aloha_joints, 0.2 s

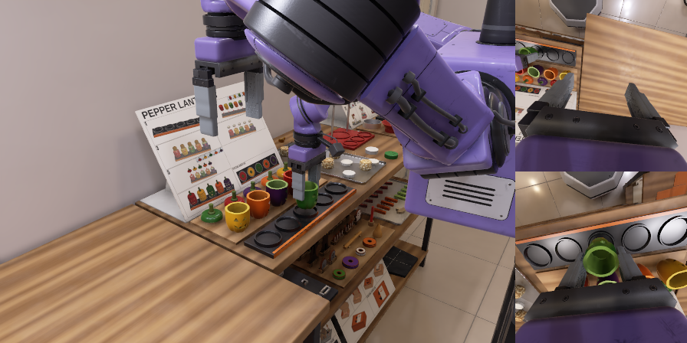R joints 112 25 53 115 -63 -68 108, 400 -68 876, 0 0 -100, 14 99 0, 56. L joints 162 60 44 120 -16 -115 78, 383 259 1153, 0 0 -100, 13 99 0, 94. Torso joints 758. Base. Camera 31 760 1341, 48 -77 -42, -86 -52 -2
[2.825, 1.055, 0.774, 2.094, -0.273, -2.015, 1.365, 1.00, 1.950, 0.437, 0.933, 2.012, -1.099, -1.185, 1.884, 0.59, 0.758, 0.000, 0.000, 0.000]

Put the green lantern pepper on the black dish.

[2.825, 1.056, 0.774, 2.095, -0.273, -2.015, 1.366, 1.00, 1.908, 0.430, 0.927, 1.997, -1.145, -1.171, 1.893, 0.56, 0.758, 0.000, 0.000, 0.000]
